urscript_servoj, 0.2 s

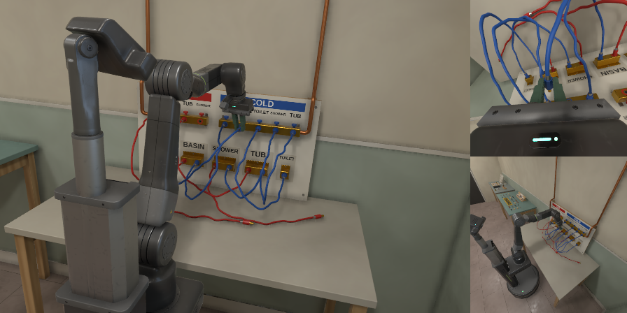R joints 4 22 63 -3 75 9, 610 -114 1173, 35 -8 -93, 21 98 0, 16. Torso joints 397. Base. Camera -701 -380 1531, 92 19 -34, 23 -97 6
servoj([0.0658, 0.3836, 1.0945, -0.0599, 1.3048, 0.1551])
rq_move(217)
set_torso([0.397])
set_base([0.000, 0.000, 0.0000])

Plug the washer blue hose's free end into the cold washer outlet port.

servoj([0.0444, 0.5045, 0.9475, -0.0175, 1.3189, 0.0420])
rq_move(255)
